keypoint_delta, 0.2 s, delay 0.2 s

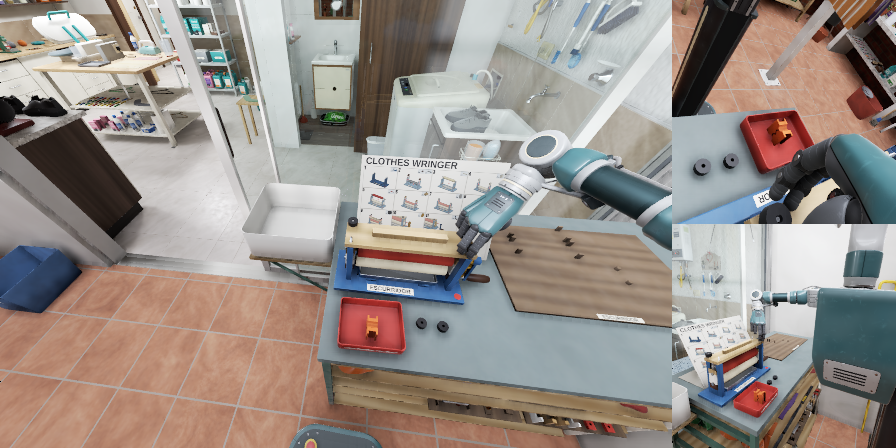R 313 423 332, -1 100 1, -85 0 -53, 28, tips 15 25 125, 24 68 125, 7 68 125, -10 40 66, -21 39 60. Base. Camera 624, 0 72 69, 100 0 0

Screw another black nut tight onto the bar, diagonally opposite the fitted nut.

R499502500466499517539500481t500500500i500500500m500500500r500500499l500500500 B500500500
